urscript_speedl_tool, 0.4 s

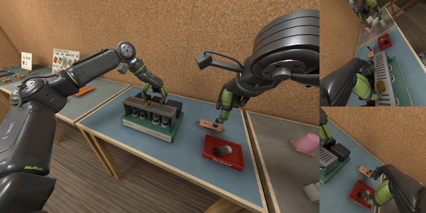R 199 220 262, 0 100 -1, 41 1 91, 53, tips 15 13 124, 24 80 125, 7 81 125, -10 41 66, -21 39 59. L -26 274 416, -1 100 0, -100 -1 7, 58, tips 14 -7 125, 24 -79 125, 7 -80 126, -10 -40 66, -22 -39 60. Camera 449, 0 60 80, 100 0 0

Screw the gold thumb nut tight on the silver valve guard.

speedl(in_tool([-0.004, 0.002, 0.001, 0.00, 0.00, 0.00]), a=5) # right
rq_move(115) # right
set_thumb([0.000, 0.000, 0.000]) # right
set_index([0.000, 0.000, 0.000]) # right
set_middle([0.000, 0.000, 0.000]) # right
set_ring([0.000, 0.000, 0.000]) # right
set_little([0.000, 0.000, 0.000]) # right
speedl(in_tool([0.027, -0.042, 0.001, 0.00, 0.00, 0.00]), a=5) # left
rq_move(137) # left
set_thumb([0.003, -0.015, -0.002]) # left
set_index([0.000, 0.000, 0.000]) # left
set_middle([0.000, 0.000, 0.000]) # left
set_ring([0.000, 0.000, 0.000]) # left
set_little([0.000, 0.000, 0.000]) # left
